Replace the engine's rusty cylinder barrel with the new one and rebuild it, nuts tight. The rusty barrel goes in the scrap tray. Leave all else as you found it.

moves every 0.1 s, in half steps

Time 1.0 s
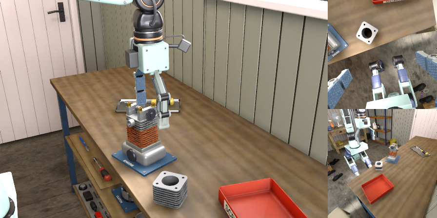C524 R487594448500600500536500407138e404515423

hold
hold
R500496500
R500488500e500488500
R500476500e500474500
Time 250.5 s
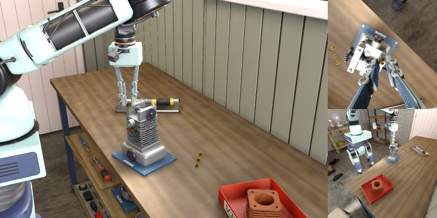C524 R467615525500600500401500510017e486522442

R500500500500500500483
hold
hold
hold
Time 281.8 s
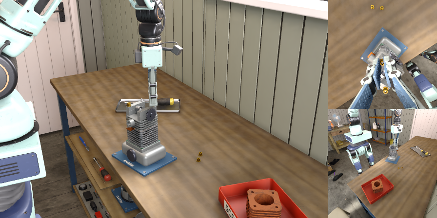C524 R487614523500600500497500400009e457491461

R499502499499610501500e476490522
R500502500499612501500
R500502500497612500500
R500502500497612500500
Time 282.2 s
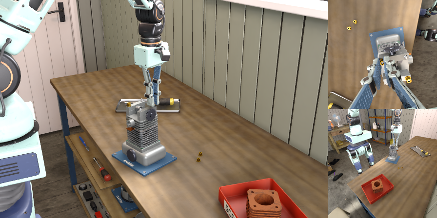C524 R487614523500600500423500436009e452488466

R500502500499610499500e479494519
R501502499500610500500
R501502499500612500500
R501502499497604500510
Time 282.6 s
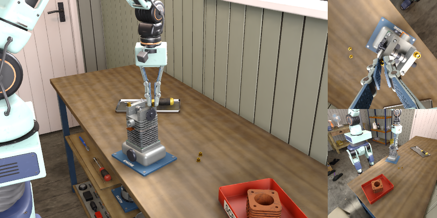C524 R487614523500600501401500513009e447487470

R501502499497564500508
R500502500500524500500
hold
hold
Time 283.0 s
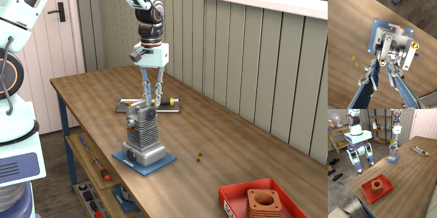C524 R487615523500600500405499532017e445487472

hold
hold
hold
R500500500500454500500
R500500500500406500500
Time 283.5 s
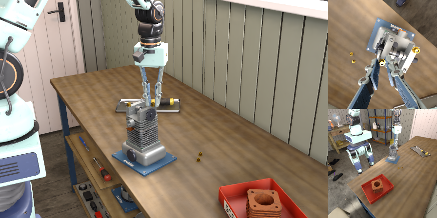C524 R487615523500600500400500509017e446487472

R501500499500388500500
R500500500501388499500e526506473
R500500500501388499500
R501500499500390500500
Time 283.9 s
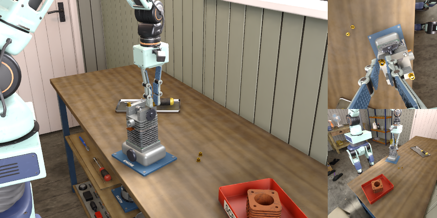C524 R487615523500600500427500432017e451488467

R500500500500390500500
R500500500500390500500
R500500500500388500500e531512474
R501500501501388501500
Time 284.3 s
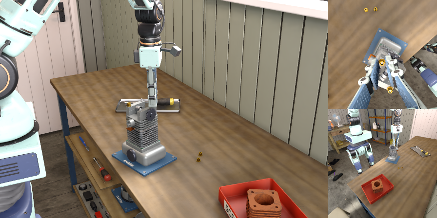C524 R487615523500600500501500400017e456490462

R500500500501390501500
R500500500500388500500
R499500501500390500500
R500500500500390500500e532520473
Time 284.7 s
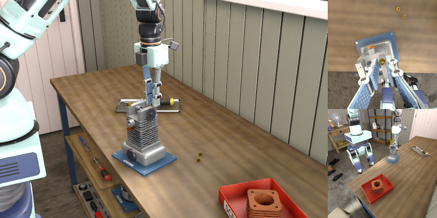C524 R487615523500600500575500434017e462493457

R500500500501388499500
R500500500500388500500
R500500500500390500500
R500500500500390500500e532528473
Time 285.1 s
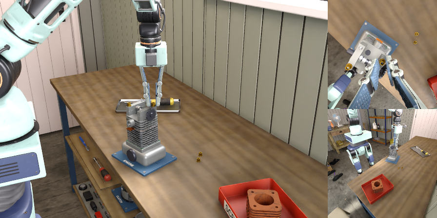C524 R487615523500600500599500512017e469498451

R499500499500388500500
R500500500501390501500
R500500500501390501500
R501500499501388499500e528534477
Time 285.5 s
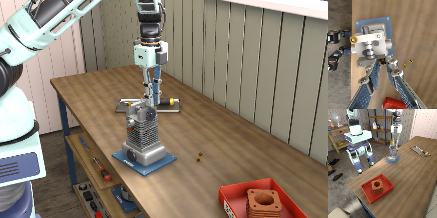C524 R487615523500600500558500581017e475504446

R500500500501388499500
R499500501501388499500
R500502500500390500500e524536484
R500502500500388500500
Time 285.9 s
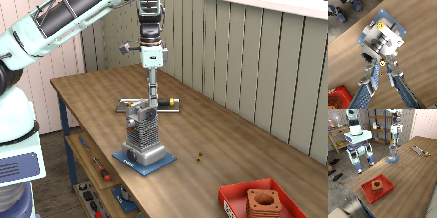C524 R487615523500600500478500598017e481512442

R501500501500388500500
R500500500501388499500e520536486
R500500500501390499500
R501500499500398500500
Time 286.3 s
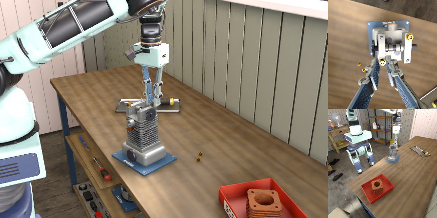C524 R487615523500600500413500550017e485519439

R500500500500436500500
R499500501500476500500
hold
R500500500500500500483
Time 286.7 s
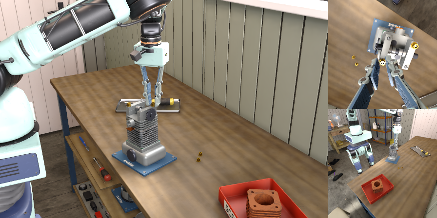C524 R487615523500600500405500532017e486521439

hold
hold
hold
R500500500500502500500
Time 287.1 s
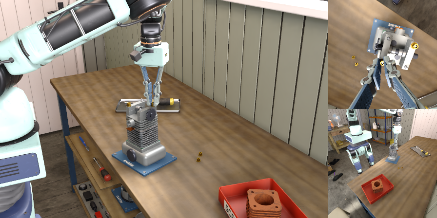C524 R487615523500600500405500532009e486521439

hold
R500500500500508500500e503504497
R500500500500544500500e497494500
R500500500500584500500
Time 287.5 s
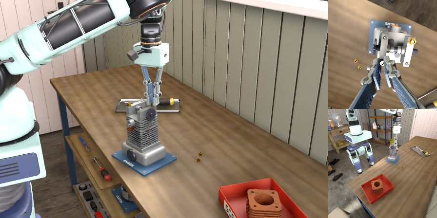C524 R487615523500600500415500553009e486521439

R500500500500604500500
R500500500499606501500e485468510
R500500500499606501500
R501500499499606501500
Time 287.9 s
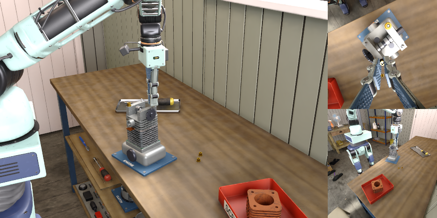C524 R487615523500600501478499598009e482514441

R500500500499606501500e480470514
R501500499497608500500
R501500499497608500500e476470519
R501500499497608500500
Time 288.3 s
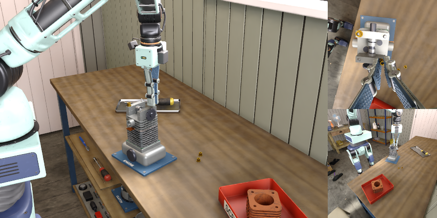C524 R487615523500600500555500583009e477507444

R501502499500608500500
R501502499500608500500e475470520
R501502499497606500500
R501502499497606500500
